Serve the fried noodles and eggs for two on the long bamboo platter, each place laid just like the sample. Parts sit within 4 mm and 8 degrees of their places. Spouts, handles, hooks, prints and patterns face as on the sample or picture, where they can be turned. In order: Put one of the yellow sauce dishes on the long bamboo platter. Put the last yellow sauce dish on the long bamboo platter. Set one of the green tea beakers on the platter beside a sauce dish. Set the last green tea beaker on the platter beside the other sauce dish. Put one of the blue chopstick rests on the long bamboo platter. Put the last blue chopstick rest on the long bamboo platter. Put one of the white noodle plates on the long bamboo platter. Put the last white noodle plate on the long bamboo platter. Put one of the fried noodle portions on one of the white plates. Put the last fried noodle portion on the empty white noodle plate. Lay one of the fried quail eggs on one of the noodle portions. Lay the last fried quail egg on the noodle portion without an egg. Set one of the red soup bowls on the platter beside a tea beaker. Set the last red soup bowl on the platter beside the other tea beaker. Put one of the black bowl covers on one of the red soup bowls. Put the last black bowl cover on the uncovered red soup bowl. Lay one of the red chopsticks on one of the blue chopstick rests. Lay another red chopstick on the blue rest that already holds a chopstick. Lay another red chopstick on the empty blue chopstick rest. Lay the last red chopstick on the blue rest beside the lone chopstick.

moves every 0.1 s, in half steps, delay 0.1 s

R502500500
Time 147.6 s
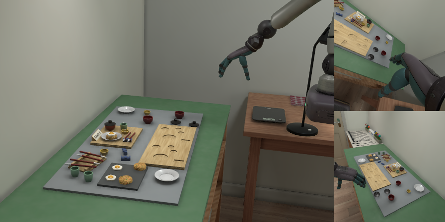C520 R577615673500600500407500536096t515488623i521606624m504606625r487607622l472604602e665504646

B503503501
B509510505
B518521510
B528532515
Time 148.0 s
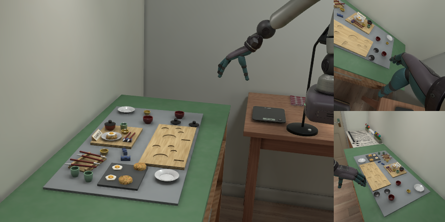C520 R572615670500600500406500535096t515488623i521606624m504606625r487607622l472604602e661504643

R495500495 B535541519
B540546521
B542549523
B543550523
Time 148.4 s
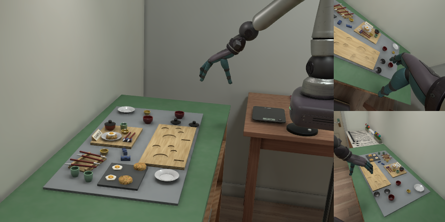C520 R548615652500600500404500529096t515488623i521606624m504606625r487607622l472604602e639504631

B541548523
B537543520
B531535517
B523526512
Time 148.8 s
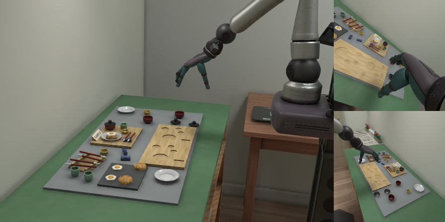C520 R525615632500600500403500524096t515488623i521606624m504606625r487607622l472604602e618504616

B514516508
hold
hold
hold
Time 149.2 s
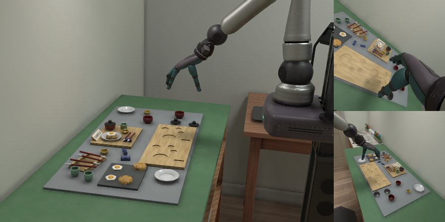C520 R521615628500600500403500522096t515488623i521606624m504606625r487607622l472604602e613504613

hold
hold
hold
hold
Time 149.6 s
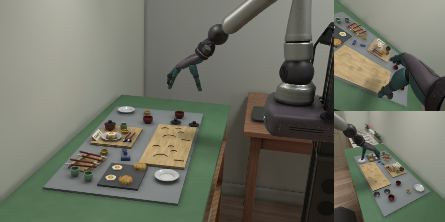C520 R521615628500600500402500522096t515488623i521606624m504606625r487607622l472604602e613504613

hold
hold
Ri499500500m500490500r500497501
Ri497500500m500466493r500476499l501488505
Ri495500500m501446471r501442481l505457504
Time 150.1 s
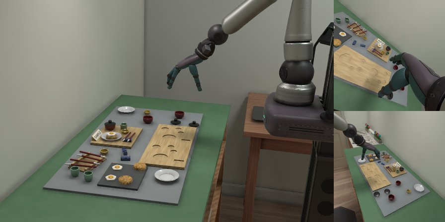C520 R521615628500600500402500522096t515488623i520606624m504599625r487604622l472604603e613504613

Ri495500500m502453457r502442455l507438480
Rm501476463r503465451l505453456
Rl502481459
Rm501498493l500499478
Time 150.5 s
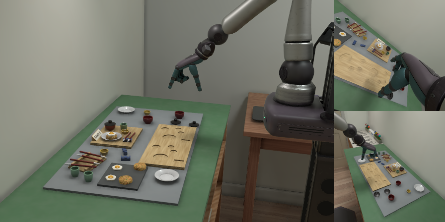C520 R521615628500600500403500522072t515488623i515605624m506544581r490540575l479538573e613504613

Rm501499495r500500495l501500494
Rr500501496l501501497
Rm500500498l501500498
hold
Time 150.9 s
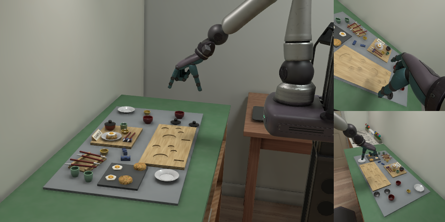C520 R521615628500600500403500522071t515488623i515605624m506543574r490540566l479539560e613504613

Rl500500499
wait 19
R493500517t500510502i500484502
R483500538500498500500t500512502i500483502
R467500567500496500500t500514501i500486501
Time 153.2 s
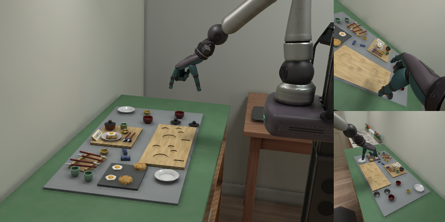C520 R520615630500600500402500522056t515496625i515592626m506543574r490540566l479539559e612504615

R457500592500494500500t500510500i500489500
R447500612500494500500t500509499i500490499
R443504624500494500500t500509500i500490500
R438508629500494500500t500510500i500495500
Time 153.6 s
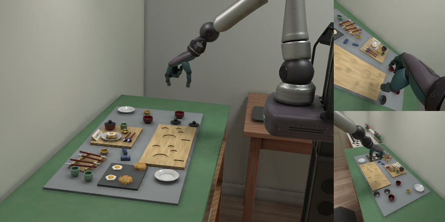C520 R512615645501600500402501519037t515509625i515579625m506543574r490540566l479539559e608509631

R437512631500494502500t499500500i500499500
R438518629500494502500t500509499i501489498m500500499r500500499l500500499
R440524629502494502500t500502500i500498500m500501500r500500499l500500501
R440532627502494500500t500504500r499500500l500500501
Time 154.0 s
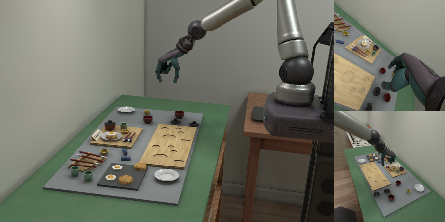C520 R501618668500600499401500515026t515516624i515572625m506544574r490540566l479539560e604520649

R441542623502494500500t501508499i501495499m500500499r500501500l500501500
R441552619500494500500t500502500i500501500m500499500r500500501l501500500
R444564614502494500500l501500500e458612586
R450578607502494502500m500500501e455618577
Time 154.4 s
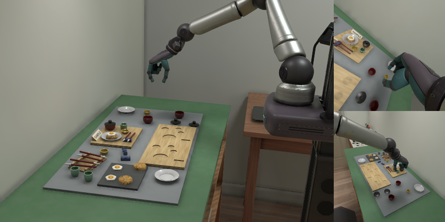C520 R492625685501600500401501512023t515520624i515573625m506543574r490540566l479539560e597535663

R454590595e453620567
R460606582500496502500
R467616569
R476622551
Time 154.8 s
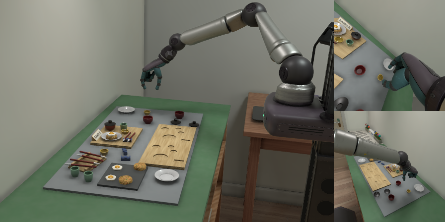C520 R485640699500600499400500509025t515519625i515574625m506543574r490540566l479539560e590554673

R484618534502498500500
R492600519
R497578508
R500548502
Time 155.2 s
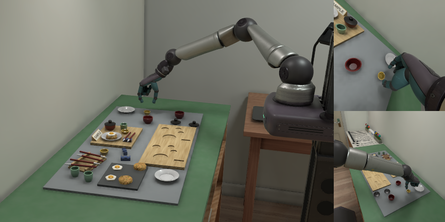C520 R483657704500600499400500508025t515519625i515574625m506543574r490540567l479539560e585567676

hold
hold
hold
hold
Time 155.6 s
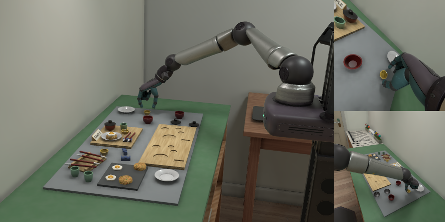C520 R483661704500600500400500509025t515519625i515574625m506543574r490540567l479539560e585569677

hold
R502498498
hold
R505496497
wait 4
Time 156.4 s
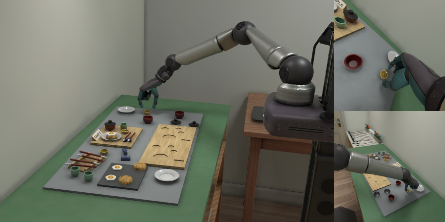C520 R483660704500600500400500509025t515519625i515574625m506543574r490540567l479539560e585569677

R500516500
R498532500
R496542499
R498538498
R500524498
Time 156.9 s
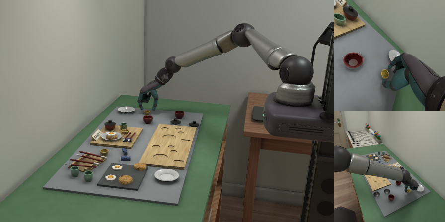C520 R482665704500600500400500509025t515519625i515574625m506543574r490540567l479539560e583573677

hold
hold
hold
R500498498
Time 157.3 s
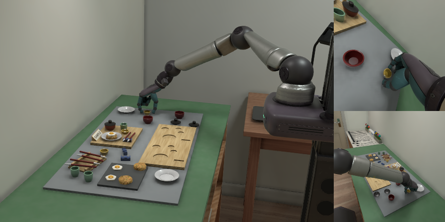C520 R482668704500600500400500509025t515519625i515574625m506543574r490540567l479539560e583574677

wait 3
Rt500506500i500496500
hold
Rt500506500i500496500
Rt500505500i500496500
Rt500505500i500496500
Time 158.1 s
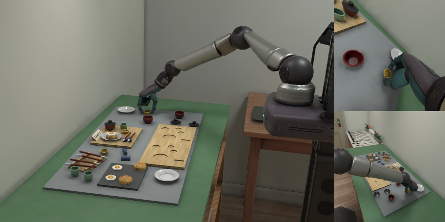C520 R482668704500600500400500509017t515525625i515570625m506543574r490540567l479539560e583574677

Rt500501500i500499500
Rt500504499i500495499m500500499r500500498l500500499
Rt501507498i501493498m500500497r500500497l500500497
R503488496r500500497
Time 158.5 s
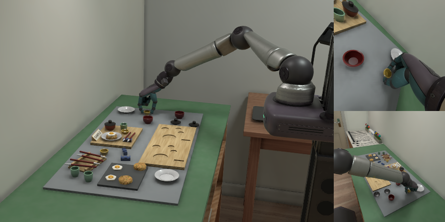C520 R482668704500600500400500509015t515526625i515569625m506543573r490540565l479539559e583574677

R505470493t501508498i501493499m500500497r500500497l501500497
R517454475500496500500t500508498m500500497r500500497
R534446447500490500500m500500497r500500497l500500498
R554454416500482500500i500492498m500500497r500500497l500500498
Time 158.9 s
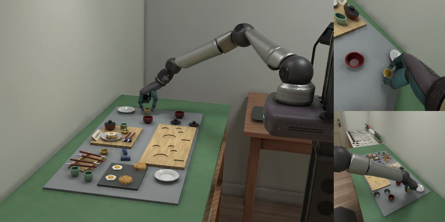C520 R484662701500600500400500507014t515527624i516569626m507543569r490540561l479539555e586568677

R569470393500478500500
R577484380500476500500m500500497r500501498l500501498
R580494372500474500500e558446496
R583498371500474500500e554452494
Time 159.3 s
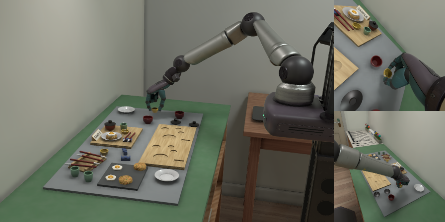C520 R495659684500600501400500495014t515527624i515569625m507544566r490540558l479540553e595557676

R583498371498474500500t501507499m500501499r500501499l500501499
R583498371498474500500
R583498371498474500500
R580500374500474500500r499501499
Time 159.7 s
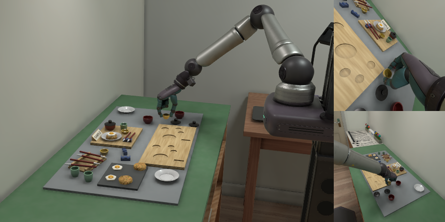C520 R508659664499600500402499481015t515526624i515568625m507544565r490541558l478541552e602550674

R577502380500476498500
R566510398500480498500
R550520426498484498500
R531524453498490500500
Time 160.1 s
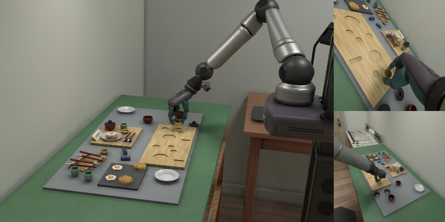C520 R518660648500600501405500469015t515526625i515568625m507544565r490542557l478541552e603544671

R517518477
R508510489
hold
hold
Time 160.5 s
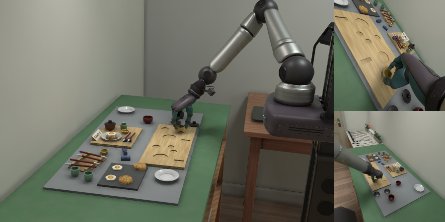C520 R520662645500600500406500467015t515526625i515568625m507544565r490542557l478541552e603546672

hold
R502504498
R500508498
R501512496
R500514498
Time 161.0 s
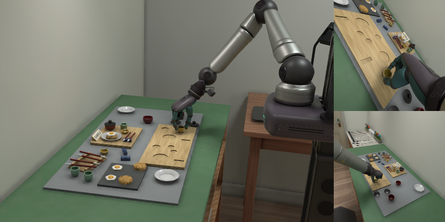C520 R520664645500600500405500467015t515526625i515568625m507544565r490542557l478541552e602546672

R503512496
R502510498
hold
hold
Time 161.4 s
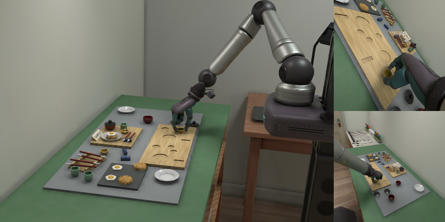C520 R520665645500600500406500467015t515526625i515568625m507544565r490542557l478541552e601547673

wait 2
Rt500504499i501496499
Rt500501500i500499500
Rt500498500i500502500
Rt500496500i500504500
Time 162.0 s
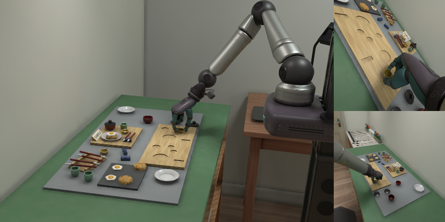C520 R520666645500600500406500467016t515526625i515569625m507544565r490542557l478541552e601547673

Rt500492500i500506500m500499502r500500502l500500502
Rt500494500m500499505r500500504l501498503
Ri500502500m500500506r500499503l501498503
Rm500500506r501497504l500499502
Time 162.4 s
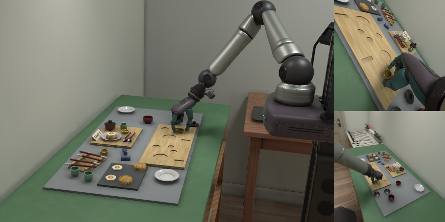C520 R520666645500600500405500467025t514519625i515575625m507543568r490542560l479540554e601547673

R499490496m500500504r500498504l500500502
R495472493m500500503r500499503
R479460482500502500500r500500502l500500502
R453454467500506500500
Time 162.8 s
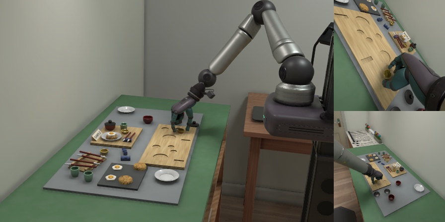C520 R520664644500600500405500467026t514518625i515575625m507543574r490539564l478539557e601545671

R424462447500508500500r500501501l500500502
R403476433502510500500r500501501
R390488423502512500500r500501501l501500501
R385494420502514500500
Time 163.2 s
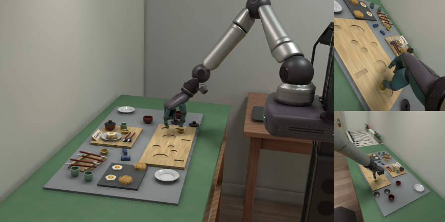C520 R508658637500600500404500471026t514518625i515575625m507544574r490540565l478539559e585538660

R383496417500514500500
R383496417500514502500
R383496417500514502500
R383496419502512502500
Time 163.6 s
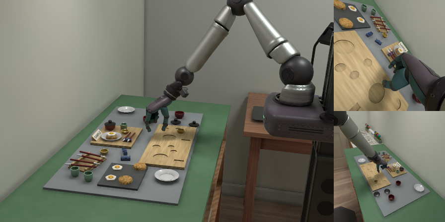C520 R490658624501600500402501479026t514518625i515575625m507544574r490540566l479539559e565536643

R383498419502512500500
R383498419502512500500
R383498417500514500500
R383498417500514502500
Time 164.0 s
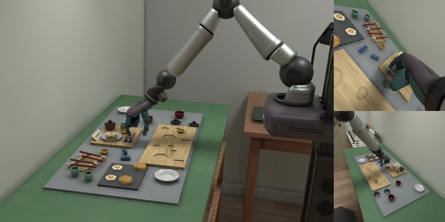C520 R471658612501600500401501485026t514518625i515575625m507544574r490540566l479539559e552539625

R387498420500512502500
R394500425502512502500
R412506439502510502500
R437518456
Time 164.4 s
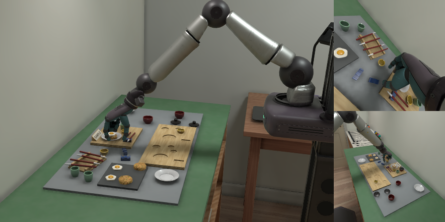C520 R453659599501600500400501492026t514518625i515575625m507544574r490540566l479539559e543546608

R462522473
hold
R494508497
hold
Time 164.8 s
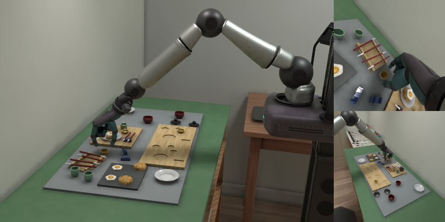C520 R447662594500600500400500494026t514518625i515575625m507544574r490540566l479539559e540550604

hold
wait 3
R502498502
R503498505
hold
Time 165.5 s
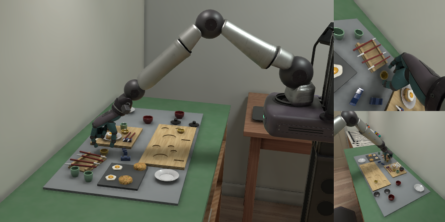C520 R446662594500600500400500494026t514518625i515575625m507544574r490540566l479539559e540551604

hold
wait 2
R502512500
R504526499
R504534499
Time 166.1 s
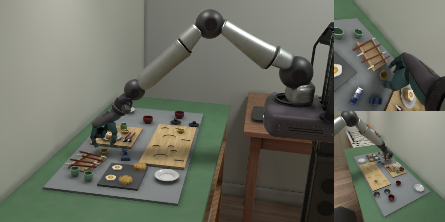C520 R446663595500600500400500494026t514518625i515575625m507544574r490540566l479539559e539552604

R504530499
R502518500
hold
hold
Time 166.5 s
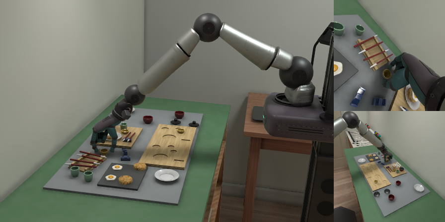C520 R447667594500600500400500494026t514518625i515575625m507544574r490540566l479539559e538554604

hold
hold
Rt500506500i500495500
hold
Rt500506500i500495500
